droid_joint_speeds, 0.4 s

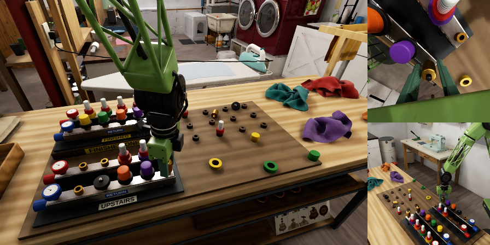R joints -3 21 131 0 28 89, 603 32 936, 0 0 -100, 100 8 0, 37. Torso joints 552. Base. Camera 272 -137 1367, 76 27 -59, 33 -94 0

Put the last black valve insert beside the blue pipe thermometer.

[0.00, -0.12, -0.10, 0.00, 0.22, -0.01, 0.65, 0.000, 0.000, 0.000, 0.000]
